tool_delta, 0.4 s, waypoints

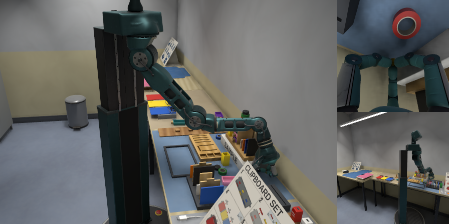R 453 740 1022, 21 96 21, -28 -14 95, 8, tips 0 -12 136, 11 6 135, -11 6 137. Base. Camera 1569, 0 40 92, 100 -1 0

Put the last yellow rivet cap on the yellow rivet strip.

R507541361500501500492t500506496i492496495m510494492 B500500500
